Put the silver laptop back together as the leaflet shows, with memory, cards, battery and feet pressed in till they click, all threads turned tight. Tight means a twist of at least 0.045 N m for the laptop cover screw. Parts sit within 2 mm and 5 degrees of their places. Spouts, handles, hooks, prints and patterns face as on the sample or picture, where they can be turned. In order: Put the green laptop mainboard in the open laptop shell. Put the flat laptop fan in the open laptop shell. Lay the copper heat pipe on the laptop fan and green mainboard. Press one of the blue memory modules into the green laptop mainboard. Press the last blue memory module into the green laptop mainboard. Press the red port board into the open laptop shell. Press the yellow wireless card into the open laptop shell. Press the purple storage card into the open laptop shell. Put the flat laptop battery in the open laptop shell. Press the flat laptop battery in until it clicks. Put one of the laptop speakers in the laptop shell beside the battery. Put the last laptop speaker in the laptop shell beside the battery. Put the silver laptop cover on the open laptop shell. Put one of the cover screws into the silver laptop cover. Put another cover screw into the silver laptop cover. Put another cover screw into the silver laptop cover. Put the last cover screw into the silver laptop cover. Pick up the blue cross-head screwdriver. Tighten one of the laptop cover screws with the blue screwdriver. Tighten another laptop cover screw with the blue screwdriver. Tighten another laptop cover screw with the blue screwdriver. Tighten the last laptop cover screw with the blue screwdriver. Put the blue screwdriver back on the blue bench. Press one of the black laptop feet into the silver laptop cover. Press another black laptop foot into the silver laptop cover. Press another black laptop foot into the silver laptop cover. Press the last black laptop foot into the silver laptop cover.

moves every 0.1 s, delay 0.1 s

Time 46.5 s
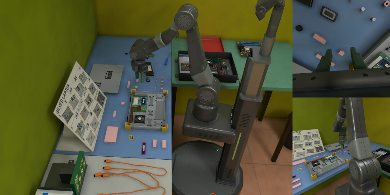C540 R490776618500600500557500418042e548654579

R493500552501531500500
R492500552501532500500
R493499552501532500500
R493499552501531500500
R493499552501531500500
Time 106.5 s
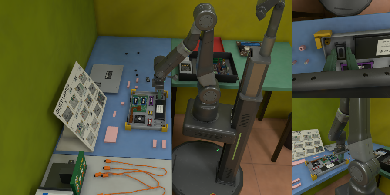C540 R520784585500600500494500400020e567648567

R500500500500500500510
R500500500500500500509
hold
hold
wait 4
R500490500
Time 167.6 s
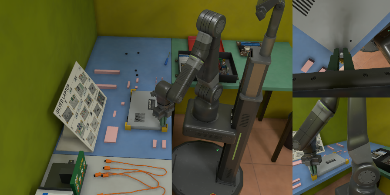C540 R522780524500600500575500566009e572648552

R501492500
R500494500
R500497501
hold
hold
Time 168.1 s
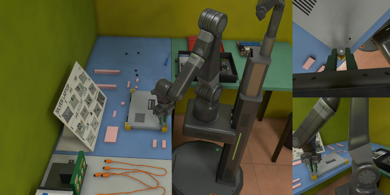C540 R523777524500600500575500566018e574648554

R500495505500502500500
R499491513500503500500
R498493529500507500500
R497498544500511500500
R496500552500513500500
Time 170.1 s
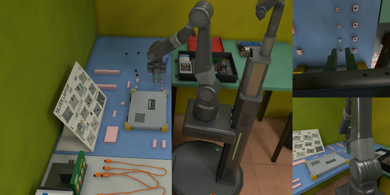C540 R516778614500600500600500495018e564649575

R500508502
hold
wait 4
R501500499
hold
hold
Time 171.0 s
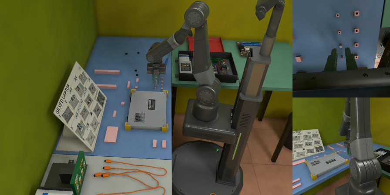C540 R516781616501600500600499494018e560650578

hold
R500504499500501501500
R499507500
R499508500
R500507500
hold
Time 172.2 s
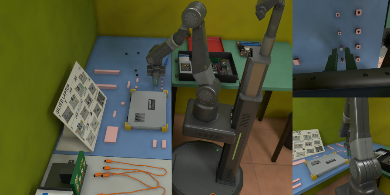C540 R515784615500600500600500493014e557651579

hold
R501500500500500500497
hold
hold
hold
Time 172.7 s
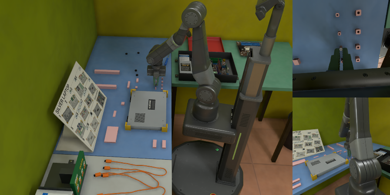C540 R516785616500600500600500493006e557651579

hold
R500498500
R500494500
R500487499
R502480496500503500500
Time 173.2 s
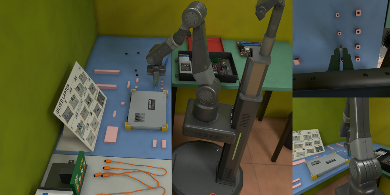C540 R516784616500600500600500493006e558651579

R507479484500514500500
R513483469500527500500
R518490458500536500500
R520496454500540500500
R518500459499536500500
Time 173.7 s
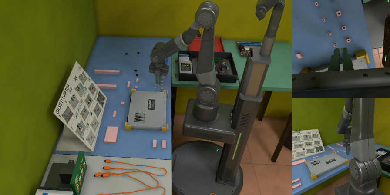C540 R520775604500600501592501460006e573647571

R515502467499528500500
R509507480499517500500
R503510491499508500500
R500508498
hold
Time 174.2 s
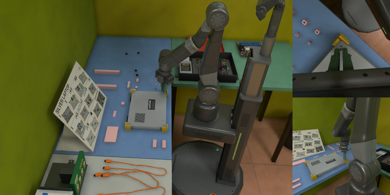C540 R526777590499600500566501425006e580647567

hold
hold
R500502500
R501504500
R501503500501500499500
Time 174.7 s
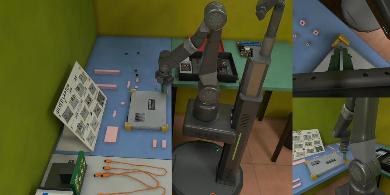C540 R526779590499600500566500425006e579647567

R500502500
R500501500500500500500
hold
hold
hold
hold
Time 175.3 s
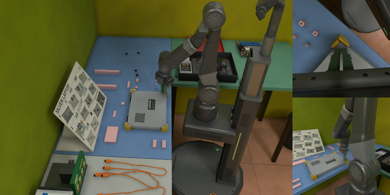C540 R527780590500600500566500425006e577647567

R499500500
R499501500
R500502500
R501502500
R501502500
hold
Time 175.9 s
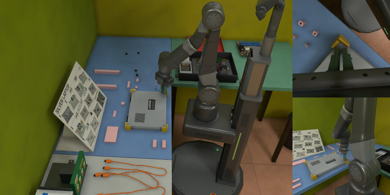C540 R527780590500600500566500425006e576647568

hold
R500500500
hold
R500500499500500500504
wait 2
R500496500
R500492500500500500509
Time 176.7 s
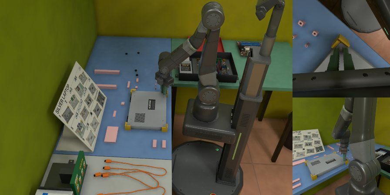C540 R527781590500600500566500425009e576647568

R500491500
R500492500
hold
hold
hold
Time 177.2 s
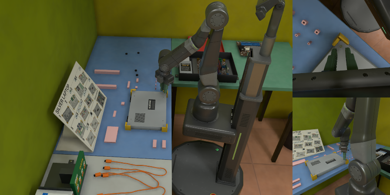C540 R526777590500600500566500425018e581647567

hold
hold
R501496504500503500500
R501492510500509500512
R502494524500520500500
R503498538500532500500
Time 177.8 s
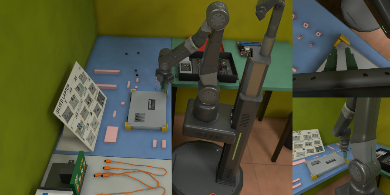C540 R527775592500600500561500421018e582647567

R504500548500540500500
R504500552500544500500
R505500554500545500500
R505500554501545500500
R504500554501546499500
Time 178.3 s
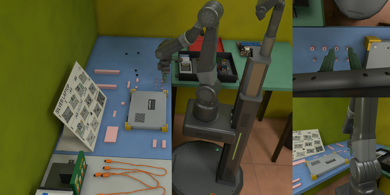C540 R529775616500600499495499400030e574647573

R504500554501546499500
R505500555501546500500
R505500554501546500500
R505500554500545500500
R504500553500545500500
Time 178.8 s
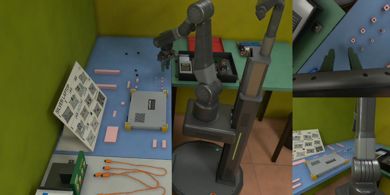C540 R531775645500600500422500437030e565651588

R504499553501545499500
R504500550501543499500
R504506541501535500500
R503512531501527500500
R502514517501516500500
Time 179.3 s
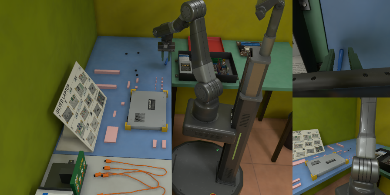C540 R534776672500600500401500510030e559658606

R501513506
R500507500
R500502499500500500500
hold
hold
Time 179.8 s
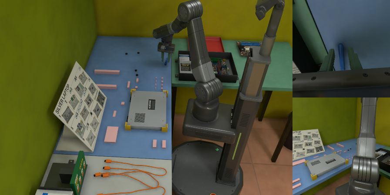C540 R534781677500600500403500525030e557661611

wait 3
R500499498
hold
hold
R501499499
hold
R501500499500500500497
R501507500500500500496
R501514500
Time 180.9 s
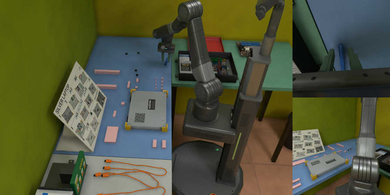C540 R534781676500600500403500524030e557661611

R500515500500500500497
R500511499
R500506499
hold
hold
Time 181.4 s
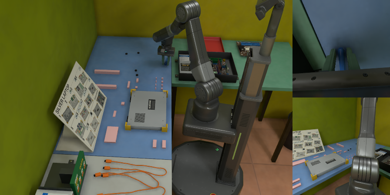C540 R534788677500600500403500524023e555663615

R501499499501500500497
hold
R500499499500500500497
hold
R500500499500500501497
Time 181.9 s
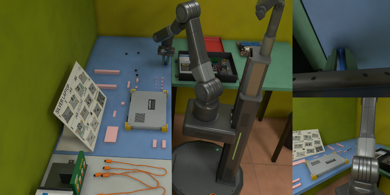C540 R534788677500600500403500524017e555663615

R501499499
R501499499500500500497
hold
hold
R500499499500500500496
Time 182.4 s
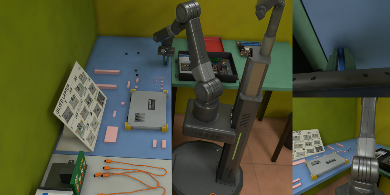C540 R534788677500600500403500524013e555663615

R500499499500500500509
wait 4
R501491499
R501481499
R500468499500499500500
R499461497500496500500
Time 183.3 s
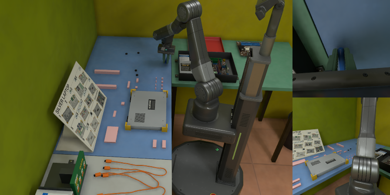C540 R534782677500600500403500524014e556662613

R496468491497483500500
R492480484494469500500
R489488481492461500500
R488490479492458499500
R488490478493456497500
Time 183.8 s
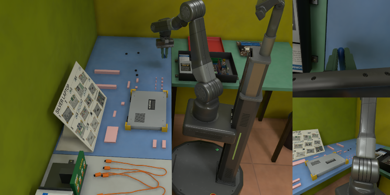C540 R530770670502600491403500477014e559658606

R488490477493456496500
R488490478493456495500
R488491479494457494500
R488491478496457493500
R489490477497456493500
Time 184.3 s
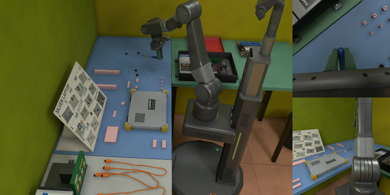C540 R524765659521597488449500414014e554658601

R489490478498456493500
R489490478499457492500
R488491478501457492500
R488491478502456493500
R489490478503456493500
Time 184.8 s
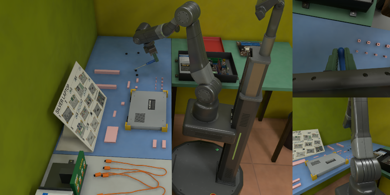C540 R517760648536593511528500404014e551655590

R489490479504457493500
R489491479505457494500
R489491479506457496500
R489490479507457497500
R490493480507460498500
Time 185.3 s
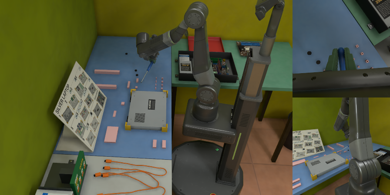C540 R510755636523586546589500455014e559650576

R492507485505470499500
R495520491503481500500
R497523496501491500500
R500517498500497500500
R501509498
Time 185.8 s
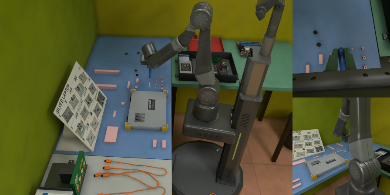C540 R507761631504582557600500493014e565649572

R500502495
R500496493498500500500
R500492491496500500500
R500489489494500501500
R500487487492500501500
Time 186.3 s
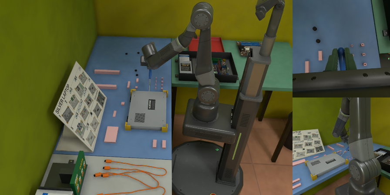C540 R507761628503584555600500494014e565649571

R500486485490500500509
R499485483489500500500
R499485480488501501500
R499485478488501501500
R499486476487500501500
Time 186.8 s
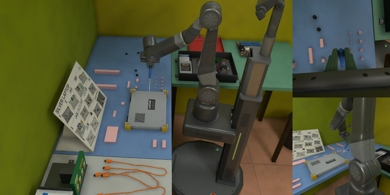C540 R507753619502592539600500493014e574647569

R498487475487499501500
R498489475487500500500
R499491475488500500500
R499493476489500501500
R499494477489500501500
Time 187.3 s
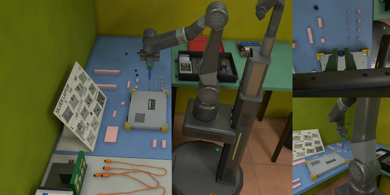C540 R506748606501598517600500494014e581647567

R499496479490500500500
R499498482491500500500
R499499485493500501500
R500500488494500501500
R500508493
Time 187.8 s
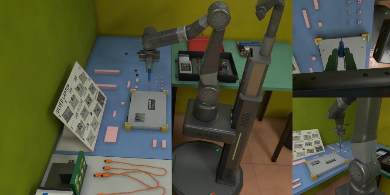C540 R505746596500600502600500494014e583647567

R500517498
R500520500
R501518501
R501518501
R500515501
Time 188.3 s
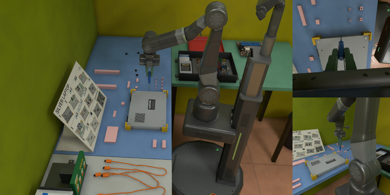C540 R505753595500600500600500494014e580647567

R500511500
hold
hold
hold
R500490500500500500490
R500476500
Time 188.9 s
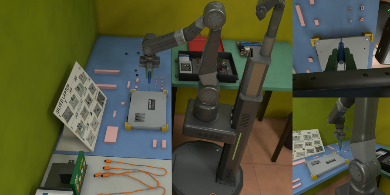C540 R505755595500600500600500494014e578647568

R500471500
R498478500500502499500
R484484500499508497500
R469487501499514496500
R458493501498519495500
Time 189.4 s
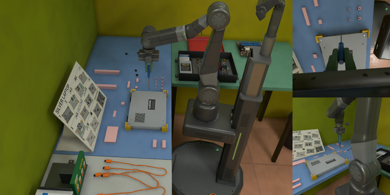C540 R503744595501600500599499489013e581647567

R454498500498521494500
R458501500497519495500
R466503500498516497500
R480506500499510499500
R491508500499505499500
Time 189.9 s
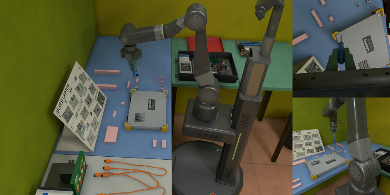C540 R481743595509599494589489457013e557651571

R498505500
hold
hold
hold
hold
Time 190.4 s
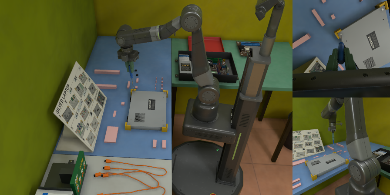C540 R478745595510599493587488453013e553652571

hold
hold
R502500500
R502500501
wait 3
R502502499
R502505499
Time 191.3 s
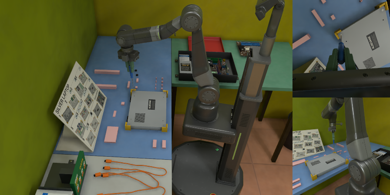C540 R478745596510599493587488453013e553652571

R502506499
R501504499
R499501497
R498501496
R498501498
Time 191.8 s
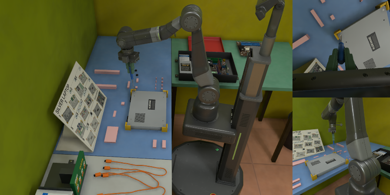C540 R479747595510599493587488453013e553652571

R498501501
R498500504
R499500505
R501500501501504501500
R502501498502506501500
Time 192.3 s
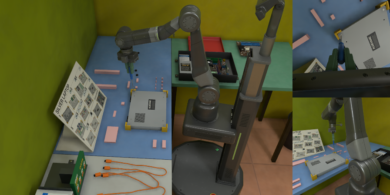C540 R478748596511599492587486453013e551653572

R502500498502505501500
R501500499
hold
hold
R501500500501518499500
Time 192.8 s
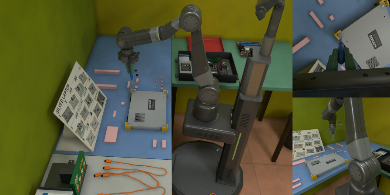C540 R478748595510599493584488447013e552652571

R500500501503536498500
R500500501504546497500
R500500501505550497500
R500500501505552496500
R500500501505553496500
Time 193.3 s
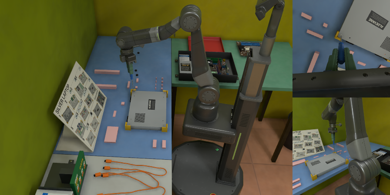C540 R478748596510599493537490408013e552652572

R501500501505553496500
R501500501505552497500
R502500501505552497500
R502500501505553497500
R502500501505553496500
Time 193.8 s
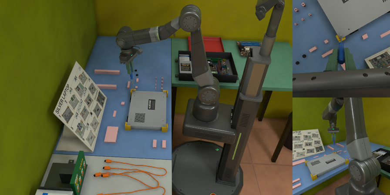C540 R478748597510599493444500417013e552652572

R502500501505553496500
R502500500505552496500
R502500500506552497500
R502500499506553496500
R502500499505553497500
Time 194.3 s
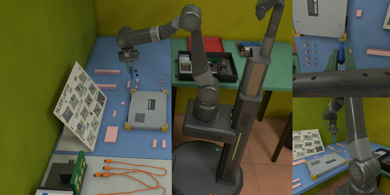C540 R479748597510599493401510500013e552652572

R502500499505552497500
R502500499505550497500
R502500499504538497500
R501500499502525499500
R501500499502519499500
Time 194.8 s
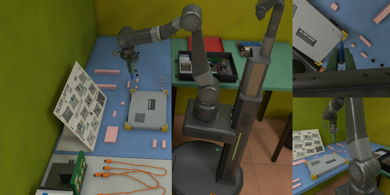C540 R480748597510599493438512577013e553652572

R501500499502518499500
R501500499502517499500
R501500500501516499500
R501498500
R501496500500500500500
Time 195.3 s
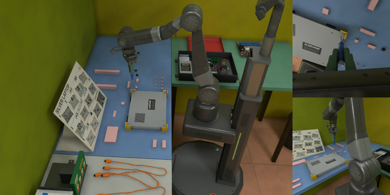C540 R480748596510599493467510594013e553652572

R502496501499495502500
R502497502497495502500
R503499503497495502500
R503499504497495502500
R503499503497496503500
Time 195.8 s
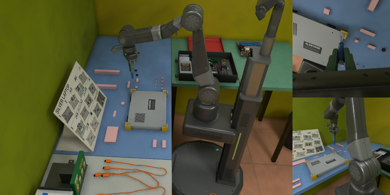C540 R480747597508599490462512592013e555651572

R502499503497493503500
R501500503497476504500
R500500502497458506500
R500500500497450507500
R500500500497451507500
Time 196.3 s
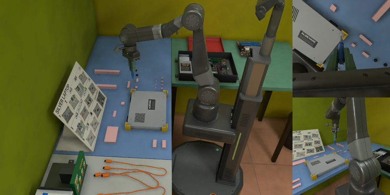C540 R481747599506599487432514572013e555651573

R500500500497462505500
R500500500498475503500
R500500500499481502500
R500499500499483502500
R500499500499483503500
